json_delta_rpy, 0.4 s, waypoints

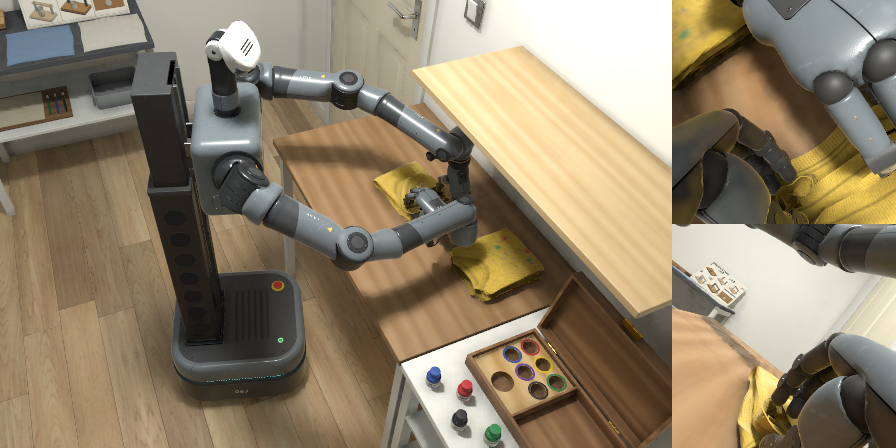R 560 -38 40, -24 57 -79, -31 72 62, 26, tips 17 25 123, 25 69 124, 6 67 124, -14 66 121. L 664 10 43, -20 48 -85, -37 77 52, 26, tips 17 -25 124, 25 -68 125, 6 -67 124, -14 -66 121. Base. Camera 165 -1277 1300, 9 68 -72, 99 -10 3

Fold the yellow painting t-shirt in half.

{"right": {"position": {"x": 2.2, "y": -4.4, "z": 6.2}, "rotation": {"roll": -0.2, "pitch": -0.1, "yaw": 0.0}, "grip": 0.13, "thumb": {"thumb_x": 0.5, "thumb_y": 12.5, "thumb_z": -2.5}, "index": {"index_x": -0.1, "index_y": -3.7, "index_z": -0.9}, "middle": {"middle_x": 0.0, "middle_y": -3.0, "middle_z": -1.0}, "ring": {"ring_x": 0.0, "ring_y": -2.1, "ring_z": 0.0}}, "left": {"position": {"x": 1.7, "y": -4.7, "z": 5.8}, "grip": 0.10, "thumb": {"thumb_x": 0.1, "thumb_y": -12.1, "thumb_z": -1.7}, "index": {"index_x": -0.1, "index_y": 5.7, "index_z": -1.1}, "middle": {"middle_x": 0.0, "middle_y": 2.6, "middle_z": -0.8}, "ring": {"ring_x": 0.0, "ring_y": 4.9, "ring_z": 0.0}}, "base": {"forward": 0.1, "left": 0.0, "turn_left": 0.0}}
